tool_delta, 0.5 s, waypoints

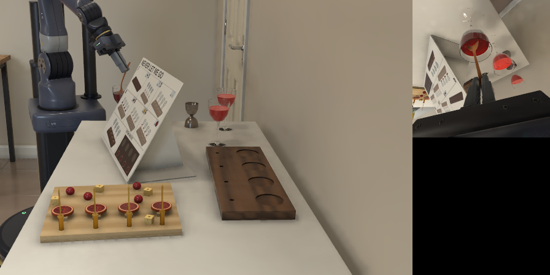R -275 314 1723, 56 80 -24, 39 0 92, 7. Base. Camera 1348, 1 31 95, 100 -3 0

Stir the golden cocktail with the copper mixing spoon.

R492514506500500500494
